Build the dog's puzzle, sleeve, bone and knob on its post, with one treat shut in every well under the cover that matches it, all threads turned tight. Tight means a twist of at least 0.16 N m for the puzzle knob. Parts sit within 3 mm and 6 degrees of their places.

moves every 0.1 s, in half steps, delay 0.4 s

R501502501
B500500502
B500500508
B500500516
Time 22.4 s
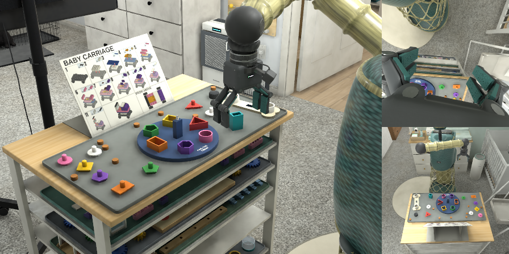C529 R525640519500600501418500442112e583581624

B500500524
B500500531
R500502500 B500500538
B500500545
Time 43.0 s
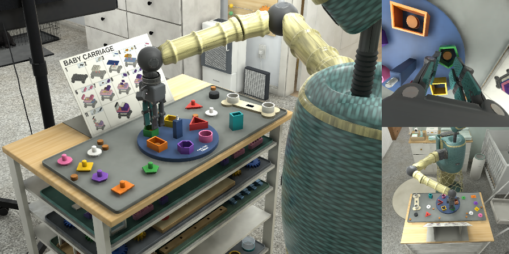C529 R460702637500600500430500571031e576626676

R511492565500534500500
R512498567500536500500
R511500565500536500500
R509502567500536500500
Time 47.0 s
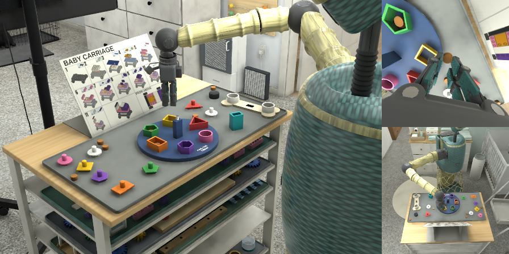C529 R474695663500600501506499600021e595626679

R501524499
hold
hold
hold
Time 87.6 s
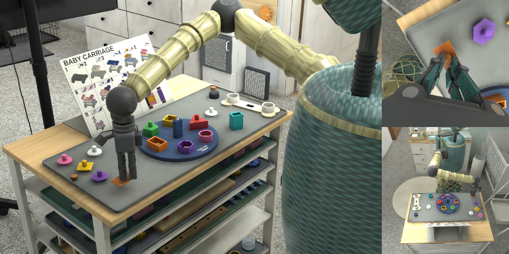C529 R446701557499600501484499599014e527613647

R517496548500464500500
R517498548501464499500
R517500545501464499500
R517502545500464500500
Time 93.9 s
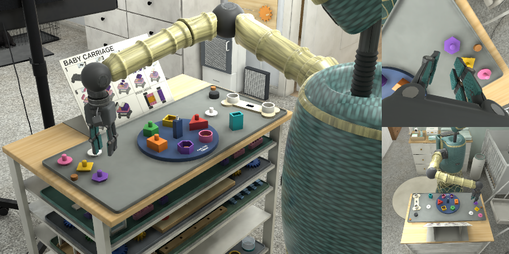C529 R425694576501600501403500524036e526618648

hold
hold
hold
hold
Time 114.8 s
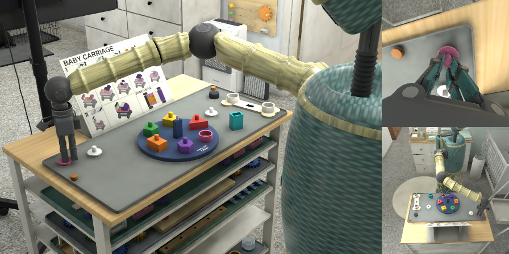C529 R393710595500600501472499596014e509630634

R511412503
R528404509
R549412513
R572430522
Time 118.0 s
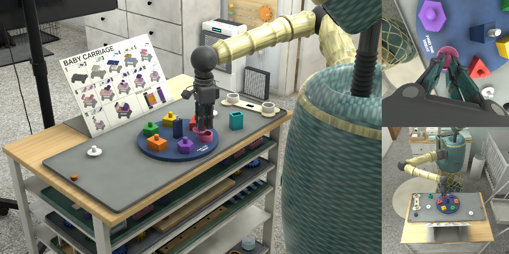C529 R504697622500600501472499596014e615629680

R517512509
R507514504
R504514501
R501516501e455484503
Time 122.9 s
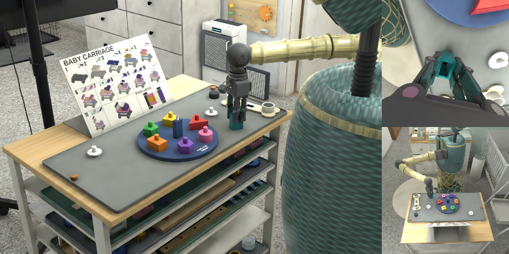C529 R534705651500600501462499592029e657651672

R490410499499498499500
R473404490499494499500
R451412481500488500500
R427434471500482500500
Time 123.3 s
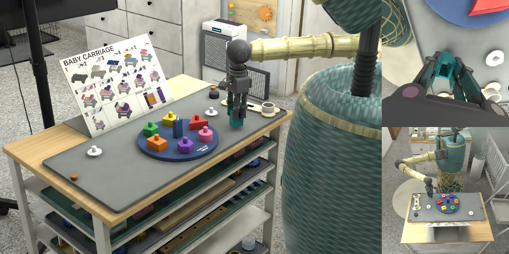C529 R534701651500600501462499592029e657651672

R410458463500478500500e365404529
R401482460500478500500
R397496458499476501500
R397502458499476501500
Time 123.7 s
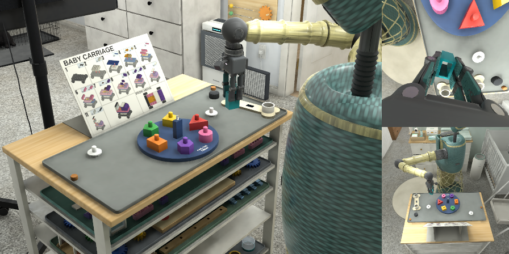C529 R528680648499600501458499591029e649644674

R397504458499476501500
R401508460500478503500
R410514466500478503500
R435520474500484503500
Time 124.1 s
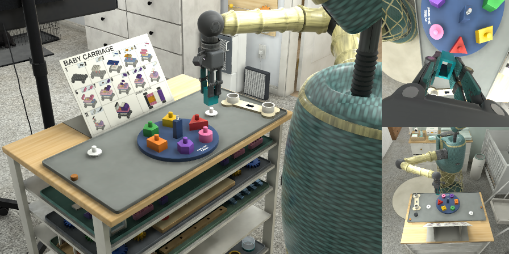C529 R511674641500600501445499584029e626629679

R460524486499490501500
R484524496
R496524501
R500522503
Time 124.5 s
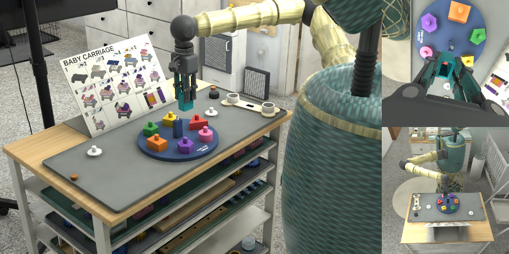C529 R486675630500600501430500571029e602619678

R503518503
R503510503
hold
hold
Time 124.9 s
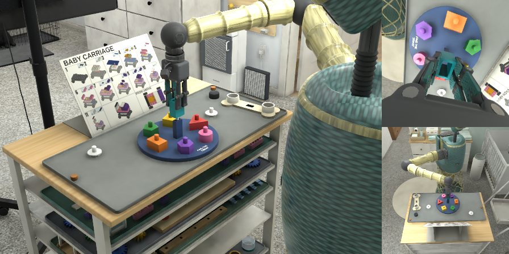C529 R481680628500600500427500568029e596619677

hold
hold
hold
hold
R501504501
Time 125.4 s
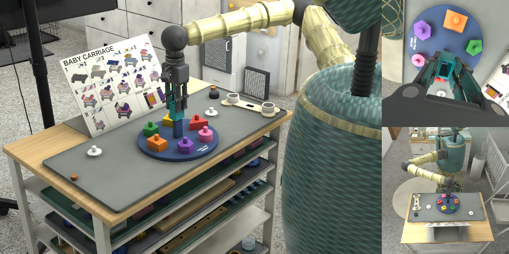C529 R481682628500600500427500568029e596619678

R503508500
R501512501
R501514501
R501518501e460492494
R501522501
hold
R501506501
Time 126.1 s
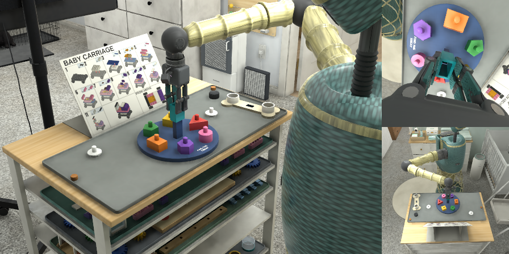C529 R481683628500600501427500568029e596620678

hold
hold
R501516501
R501532501
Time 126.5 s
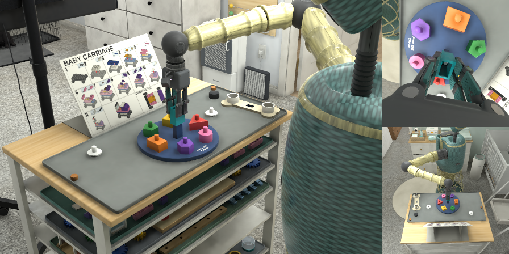C529 R481686628500600500427500568029e596622678

R501544501
R501548501
R501544501
R501536501
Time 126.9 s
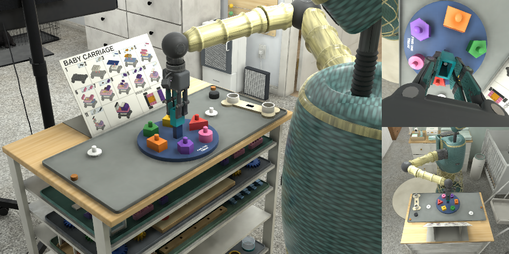C529 R481687628500600501427499568029e596622678

R501526501
R501520501
hold
R501504501
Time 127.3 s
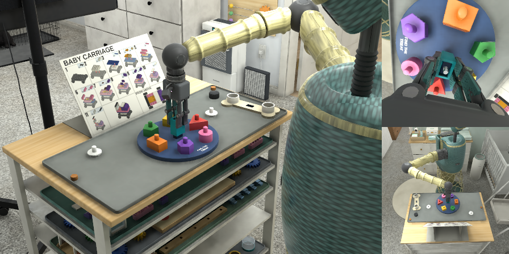C529 R481697628500600501427499568029e594625678

hold
hold
R501502501500500500515
hold
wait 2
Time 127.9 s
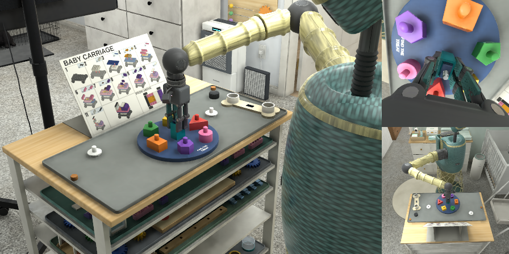C529 R481701628500600500427499568029e594626679

R501492501
R503472503
R515460516500510500528
R539460537500524500500
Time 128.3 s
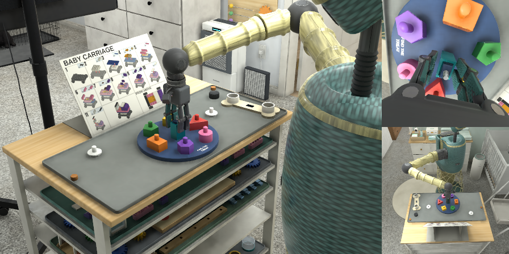C529 R481701628500600501427499568044e594626679

R558474556500532500500
R565486563499536501500e549506502
R565496563500538500500
R565500563500538500500
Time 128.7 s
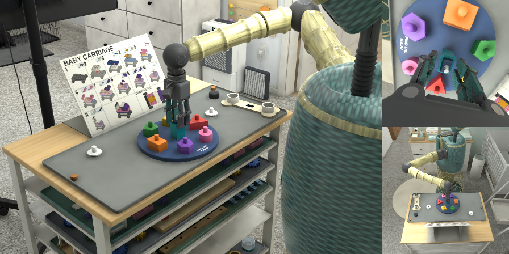C529 R482695629500600501429499570046e596624679

R565502563500538500500
R566502561499538499500
R566504561500538497500
R565502563501538499500
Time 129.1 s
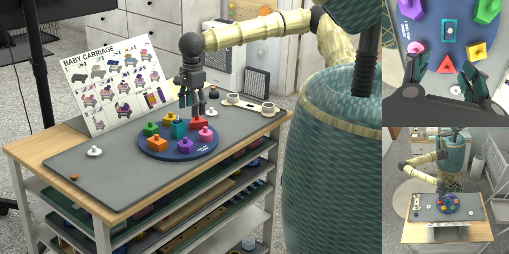C529 R496691641499600501450499586072e615629680

R565502563500538500500
R565502563500538500500
R565502563500538500500
R565504563500538500500
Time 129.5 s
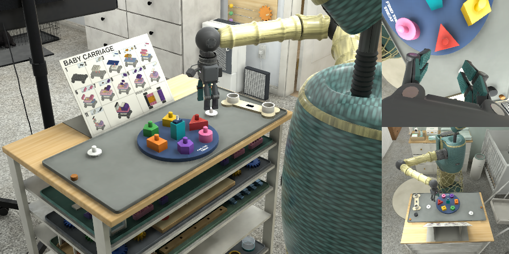C529 R510691655499600500476500597072e632636678

R565504563501538499500
R565502563500538497500
R565506563499538499500
R565510563500538500500
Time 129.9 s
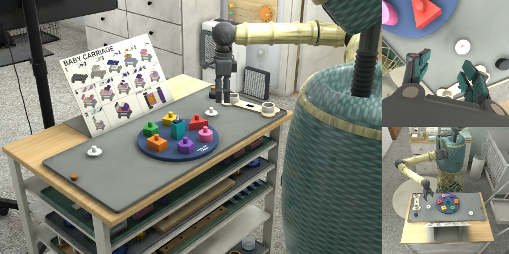C529 R524691668499600500505500600072e648645675

R562522560500536500500
R558536556501534499500e528512486
R544546544501526499500
R525546526500514500500
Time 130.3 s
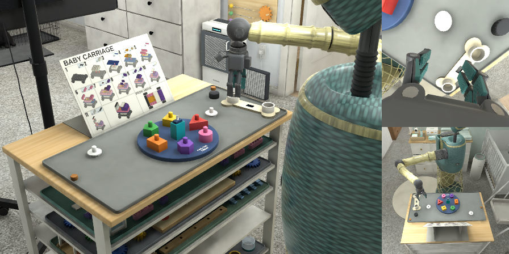C529 R538691681499600500534500594072e660653670

R508534511
R501518504
hold
hold
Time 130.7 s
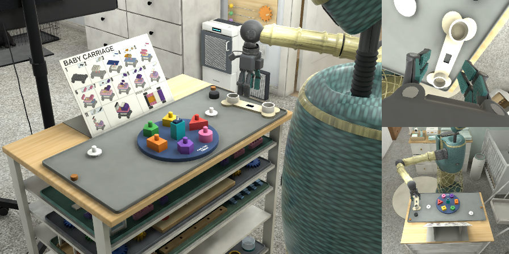C529 R550698692499600500556500583072e668659666

hold
hold
R499504501
hold
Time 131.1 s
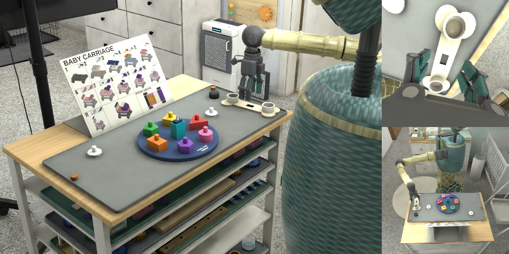C529 R551702694499600501557500582072e670660665

R499504501
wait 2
R500520497500502500500
R503540494
R503552497
R500552500
R500536500
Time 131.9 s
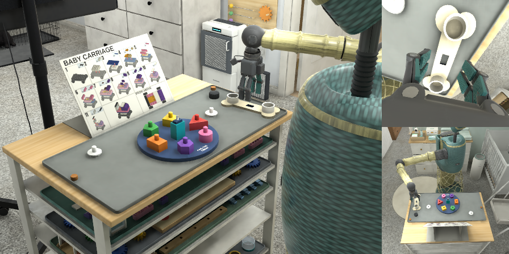C529 R551702694499600501557500582072e669659665

R500518500
hold
hold
R500504503500500500460
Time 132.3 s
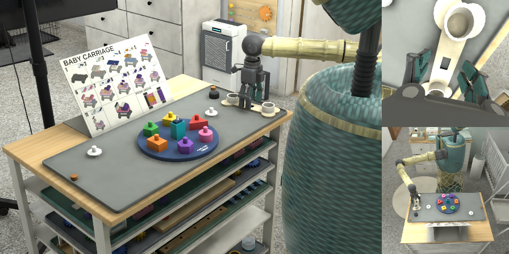C529 R552710693499600501558500582072e670660665

R500504503500500500460
R499502501500500500460
R499502501500500500460
R499500501500500500490
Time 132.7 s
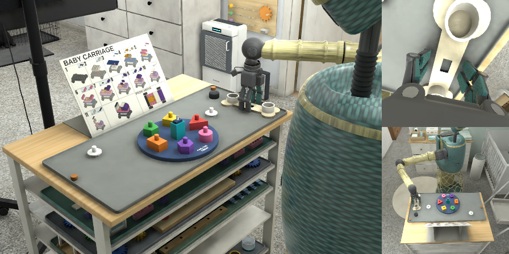C529 R552713692499600501558500582072e670660664

R501482501499500501490
R500458500497498500490
R497430500
R490408496500496500500
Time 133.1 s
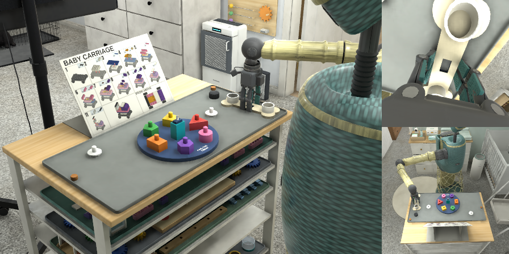C529 R551713693500600501558499582052e670660664

R480404483500488500500
R466410469500478500500
R448432456501470499500
R438456446499464499500
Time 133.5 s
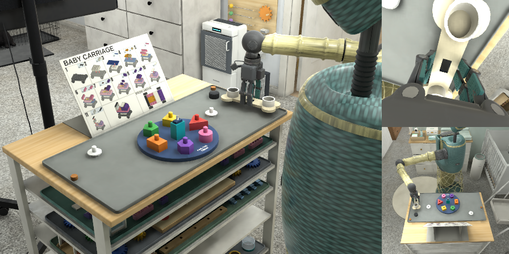C529 R551705692499600500557500582052e670660665

R435480443499462499500
R435492440499462501500
R435498440499462501500
R435502440499462501500
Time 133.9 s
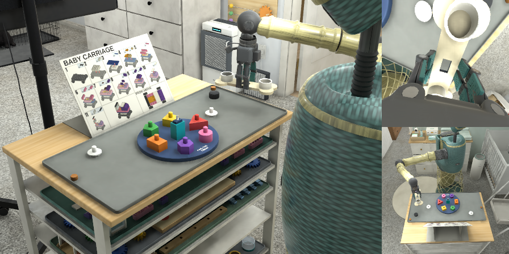C529 R544685686499600501544499590052e663655668

R434502442499462501500
R435502443499462501500
R435502443500462500500
R437502442500462500500
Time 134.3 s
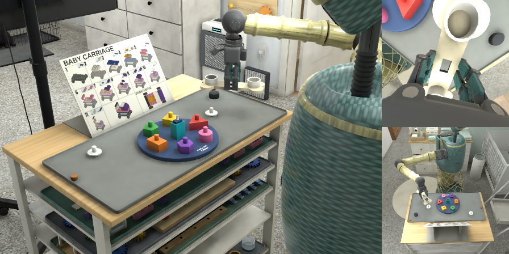C529 R530682673500600501518499598052e652647673

R435500440499462501500
R437500442499462501500e395448511
R437502442499462501500e391446506
R435504443499462501500e387446502
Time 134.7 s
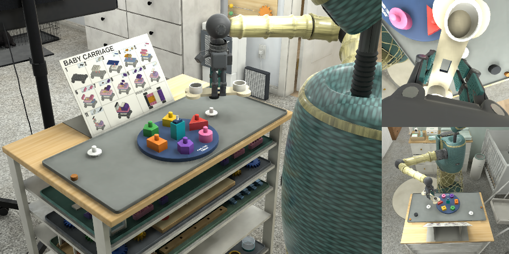C529 R516682660500600501489499599052e638638677

R435502443499462501500
R437502442499462501500
R440506444500464500500
R444510449499468501500
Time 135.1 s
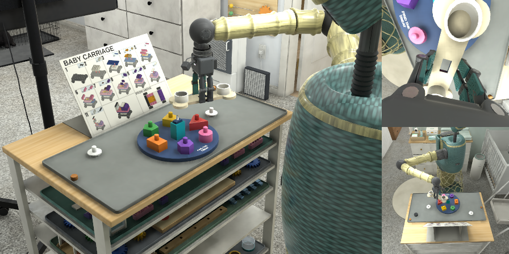C529 R502682647500600501461499592052e622630679

R458518463499476501500
R475522477500484503500
R490522493
R499522499
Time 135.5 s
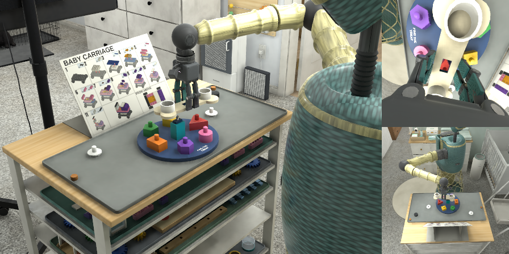C529 R488683634500600501436500577052e604623679

R501520501
R501518501
R500512503
hold
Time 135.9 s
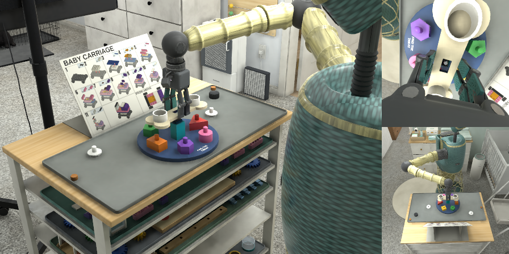C529 R481686628500600501427499568052e596622678

hold
hold
hold
R503500503
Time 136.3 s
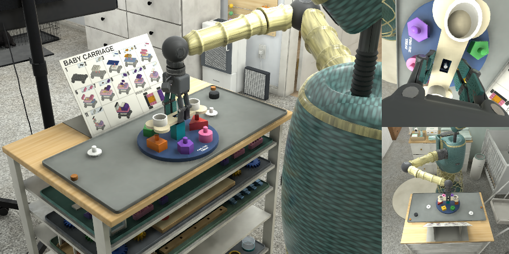C529 R481690628499600501427499568052e595623678

R504498501
hold
R501500501
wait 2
R500506503
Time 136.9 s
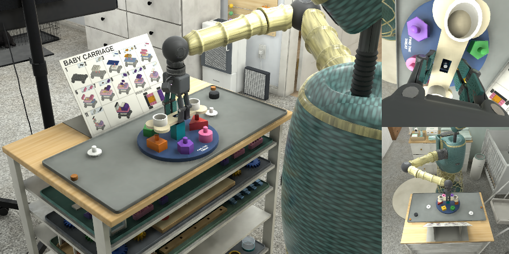C529 R481690628499600501427499569052e596623678

R500512503
R500514503
R500514503
R501516501
R501516501
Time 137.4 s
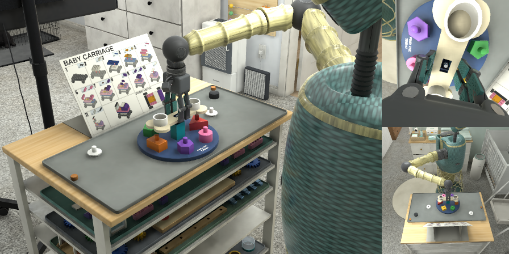C529 R481691628499600501427499569052e596623678

R501510501
hold
hold
R501506501500500500514
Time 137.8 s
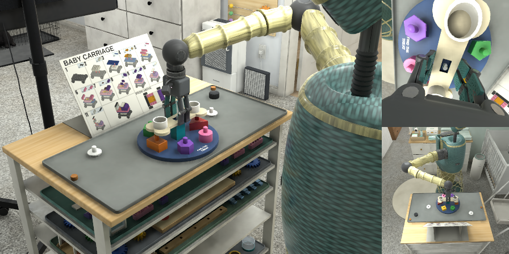C529 R481694628499600501427499569052e595624678

hold
hold
hold
R501492501e460482491
R503474503e462478490
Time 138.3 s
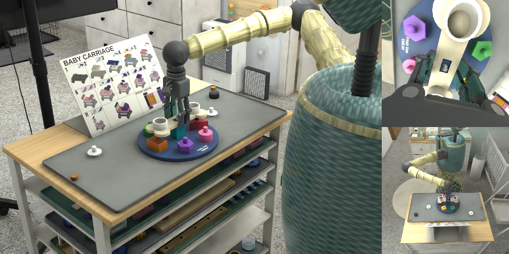C529 R481694628499600500427499568052e595624678

R507454516500498500494e473470490
R513436535500496500500e490470493
R521440561500492500500
R532460584499490499500
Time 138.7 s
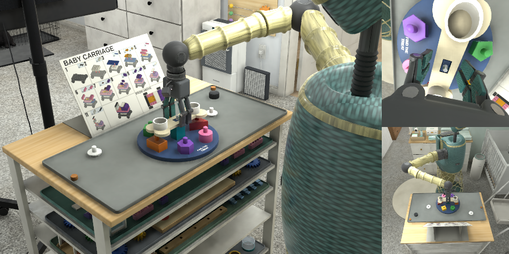C529 R481694628499600501427499568066e595624678

R535480598500488500500
R536494602500488500500
R536500602500488500500
R536502602501486499500
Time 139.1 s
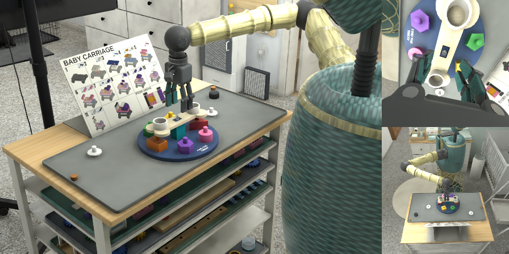C529 R484682635499600501425499566060e601623679

R536504602501486499500
R536504602500486500500
R536502602501488501500
R536502602503488500500
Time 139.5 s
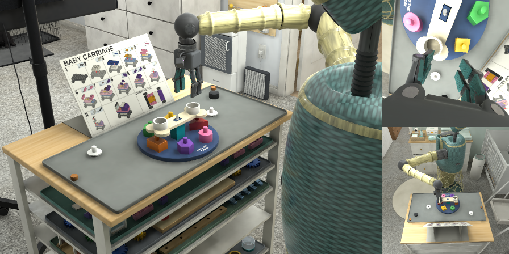C529 R491679656499600500419499559060e614627679

R535504601501486499500e506504500
R535504601500486500500
R536508602501488501500
R536512602503488500500
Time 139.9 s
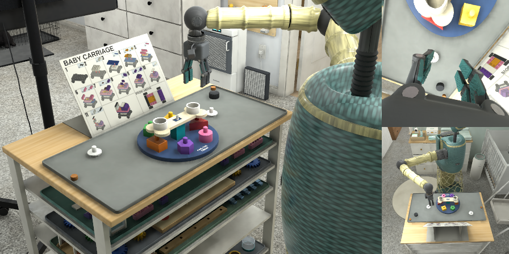C529 R499679678499600500414499551060e623631679

R532528595501488499500
R528550585501488499500
R524570567501492501500
R517586545501494501500
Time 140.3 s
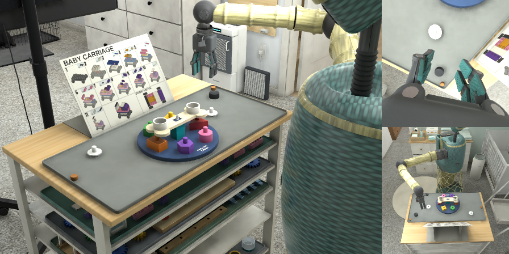C529 R507679700499600500409499542060e628634679

R508582526
R501562510
R500538503
R500516500
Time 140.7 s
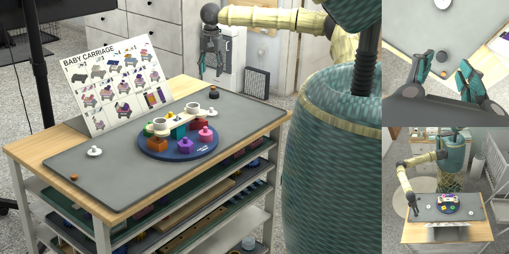C529 R514688718499600500406500535060e629636679

R500506500
hold
hold
hold
